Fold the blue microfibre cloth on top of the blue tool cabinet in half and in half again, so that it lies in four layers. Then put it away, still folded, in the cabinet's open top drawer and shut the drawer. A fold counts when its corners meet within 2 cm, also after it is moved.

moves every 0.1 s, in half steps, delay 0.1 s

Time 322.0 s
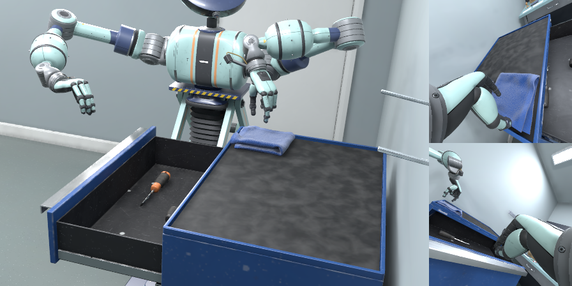C522 R414639646552571453553429452000t515541624i522551626m504550625r488551622e368596757 L543639649500600500453500588036t515489625i515418625m506456574r490460566e613577687

L497546495e477512471
L500536502e483522471
L501520504
hold
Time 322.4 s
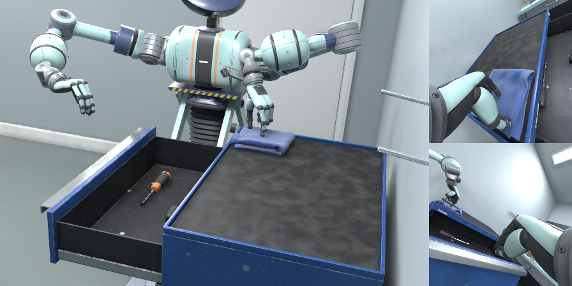C522 R414639646552571453552429452000t515541624i522551626m504550625r488551622e368595757 L542649647500600500453500588036t515489625i515418625m506456574r490460566e610580682

hold
Lt500498500
L502502502t500496500i500504500
L502502498t500491499i500508500m500500499r500500499
L505502497t501484498i501515499m500500497r500500497
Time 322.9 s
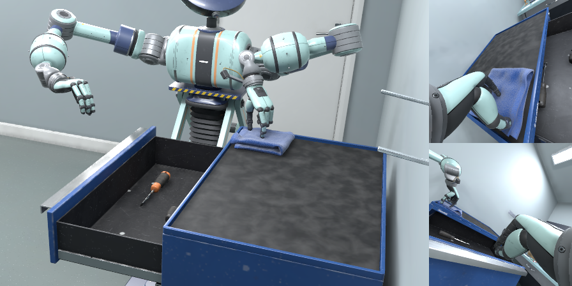C522 R414639646552571453552429452000t515541624i522551626m504550625r488551622e368596757 L542650646500600500453500588034t515487624i515419625m506456574r490460566e610581682

L505502497t501478496i502520497
L505502497t501480496i502519496m500500497r500500497
L505502495t501484497i502515496m500500497r500500497
L505500495t501489498i501512497m500500497
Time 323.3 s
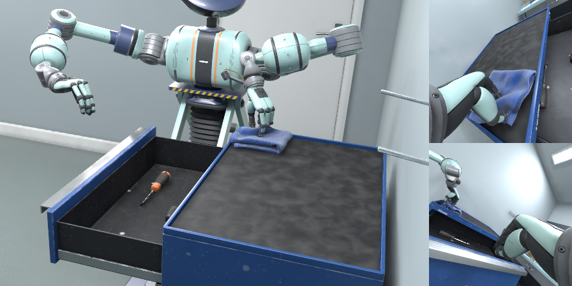C522 R414639646552571453552429452000t515541624i522551626m504550625r488551622e368596757 L543650645500600500453500588008t516469622i516435623m506456571r490460563e611582682

L505500497t501489497i501512497m500500497r500500497
L505502497t501488497i501512497m500500497r500500497
L505502495t501487496i501512496m500500497
L507502495t501486496i502513496m500500497r500499498
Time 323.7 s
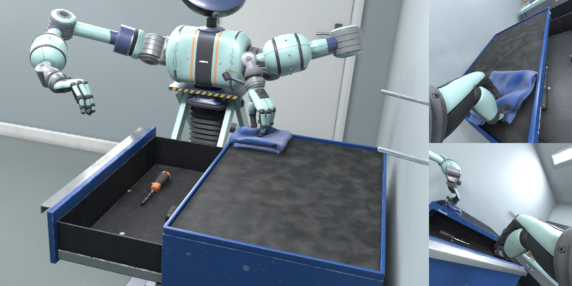C522 R414639646552571453552429452000t515541624i522551626m504550625r488551622e368596757 L543650644500600500453500588004t516467622i516439623m506456567r490460559e612582682

L507502495i502513496m500500497r500499498
L505502495t501486496m500499498
L505502495t502485496i502514496r500499499
L505502495t501485495m500499499
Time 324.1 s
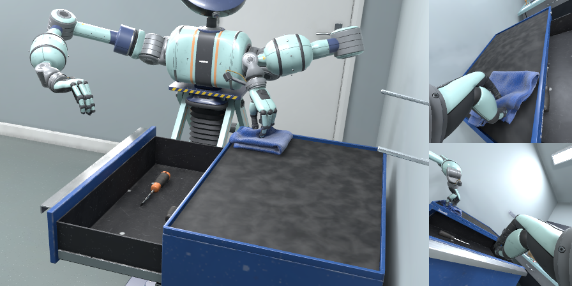C522 R414639646552571453552429452000t515541624i522551626m504550625r488551622e368596757 L544650642500600500453500588004t515466623i516439624m506456563r490459557e612583682

L507504495t501484495i502515495r500498499
L507504495
hold
L504502499t501483495i502515495
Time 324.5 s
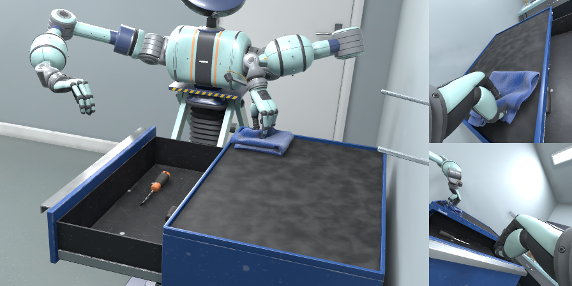C522 R414639646552571453552429452000t515541624i522551626m504550625r488551622e368596757 L545650641499600499453500588004t515466623i516440624m506455562r490457556e613584683

hold
Li503516494
Lt502483494i503517494
hold
L502496500
L504480499t502482494
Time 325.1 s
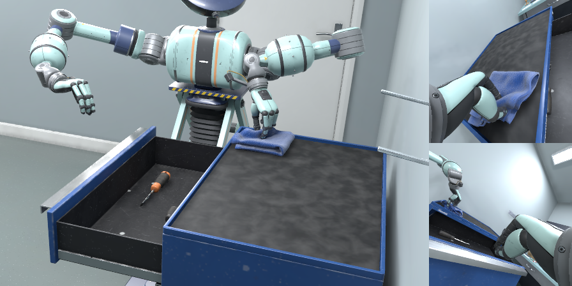C522 R414639646552571453552429452000t515541624i522551626m504550625r488551622e368596757 L545650641500600499453500588003t515466623i516440625m506455562r490457556e613584683

L505462495
L505446493498500498500
L501438492
L490432490494500497500i503518494e472468495
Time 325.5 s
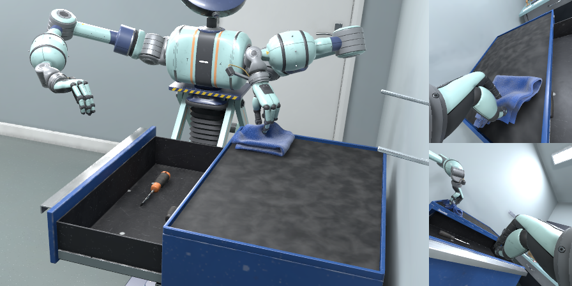C522 R414639646552571453553430452000t515541624i522551626m504550625r488551622e368596757 L546644639500600499453501588003t515465624i516439625m506455562r490457556e614582684

L478430486489500494500e457458490
L465428481485500491500i503518493e440450483
L457432480483500491500t501482494i502519493e433452480
L460446485485500493500
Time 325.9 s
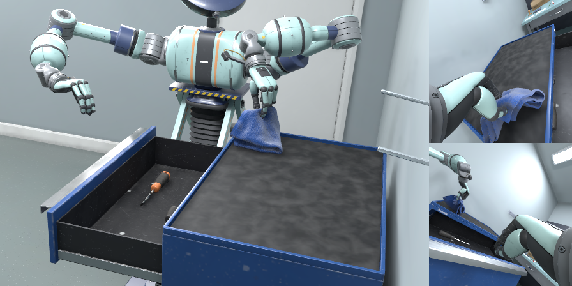C522 R414639646552571453553430452000t515541624i522551626m504550625r488551622e368595757 L541627634505599491453510588003t516465624i517439625m506455562r490457556e605571684

L473464491489502494500
L488480498t502482493
L498492502498500500500t502482493
L502498502
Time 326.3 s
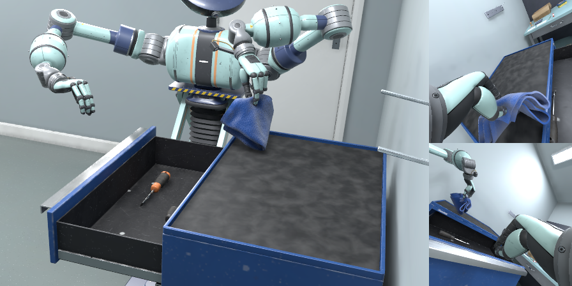C522 R414639646552571453552429452000t515541624i522551626m504550625r488551622e368595757 L536621632509598485454517587002t515464624i515439625m506455562r490457556e601568684

hold
hold
hold
hold
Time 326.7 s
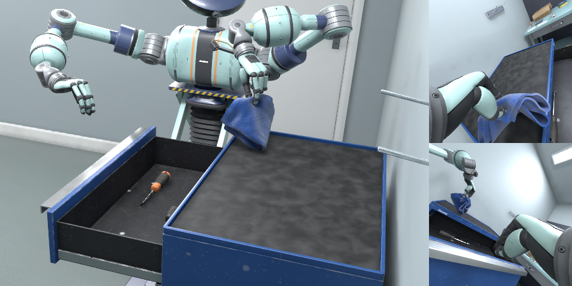C522 R414639646552571453552429452000t515541624i522551626m504550625r488551622e368595757 L536621632509598485454517587002t515464624i515439625m506455562r490457556e601568684

hold
hold
hold
hold
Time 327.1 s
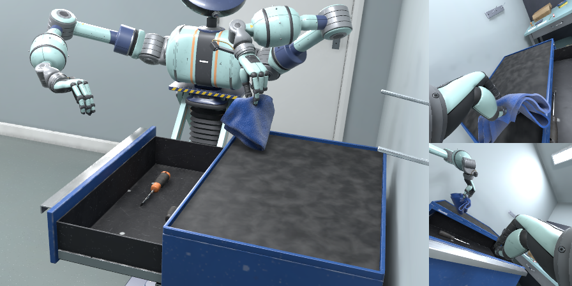C522 R414639646552571453552429452000t515541624i522551626m504550625r488551622e368595757 L536621632509598485454517587002t515464624i515439625m506455562r490457556e601568684

hold
hold
hold
hold
